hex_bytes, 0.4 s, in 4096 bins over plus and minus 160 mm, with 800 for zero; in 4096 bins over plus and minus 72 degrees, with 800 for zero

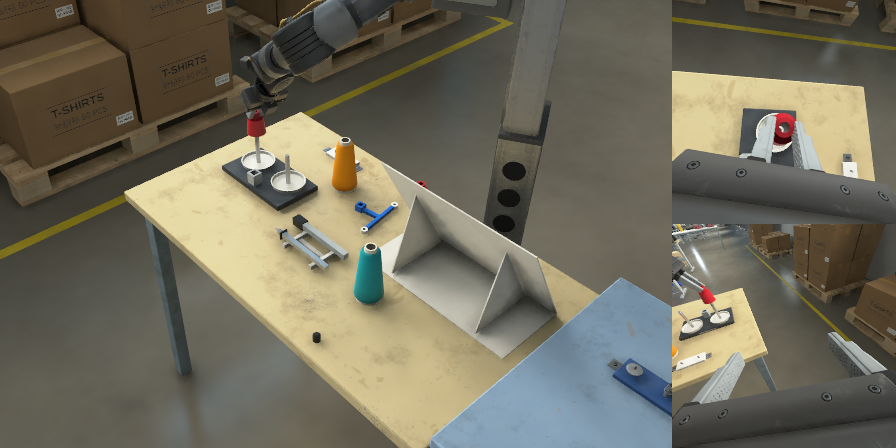R 49 959 2150, -84 42 -34, -42 -10 90, 110. L -205 1029 1693, -31 82 48, 84 0 54, 22. Camera 1211, 0 64 77, 100 -1 0

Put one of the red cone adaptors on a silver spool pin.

8008008008008008000007AB7FA84F800800800E1D
